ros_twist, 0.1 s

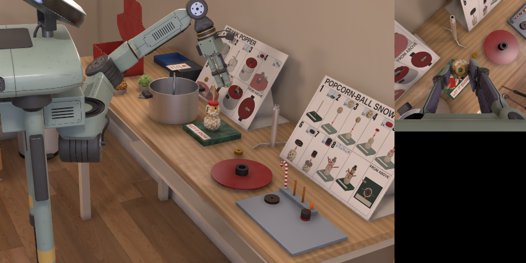R 739 260 225, 35 -27 -90, -59 -81 2, 38. Base. Camera 25 -1491 914, 30 85 -42, 95 -32 4

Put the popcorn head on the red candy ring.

twist: {linear: {x: -0.003, y: 0.038, z: 0.006}, angular: {x: 0.00, y: 0.01, z: -0.04}}
gripper: {position: 0.029}
cmd_vel: {linear: {x: 0.000, y: 0.000}, angular: {z: 0.00}}
